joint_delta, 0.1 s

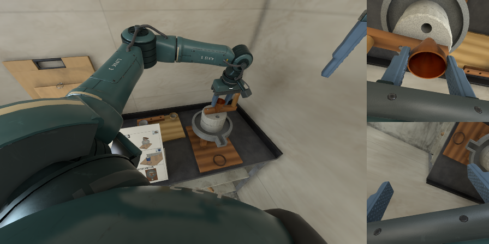R joints 141 19 -109 82 -43 97 -122, 411 -68 572, 0 0 -100, 0 100 0, 110. L joints 104 33 -107 84 -89 85 -78, 554 214 318, 12 18 -98, -80 60 1, 51. Torso joints 483. Base. Head 39 45. Camera 92 51 653, 55 45 -71, 63 -77 0

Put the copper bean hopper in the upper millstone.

L483492498497490482501497 B500500500
